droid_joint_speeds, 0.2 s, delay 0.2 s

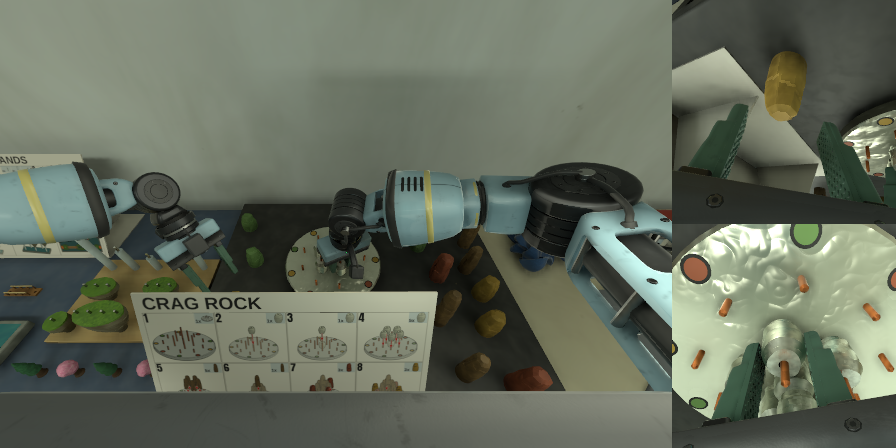R joints 101 14 -107 90 -100 67 -127, 479 -11 57, 14 7 -99, -45 89 0, 33. L joints 111 54 -117 98 123 -71 83, 408 255 109, -32 -38 -87, 78 -63 -1, 56. Torso joints 492. Base. Head 0 46. Camera 128 0 567, 70 0 -72, 0 -100 0

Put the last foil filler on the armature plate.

[0.07, 0.03, 0.04, 0.07, 0.05, 0.05, 0.00, 0.57, 0.00, 0.00, 0.00, 0.01, 0.00, 0.00, 0.00, 0.49, 0.000, 0.000, 0.000, 0.00, 0.00, 0.00]
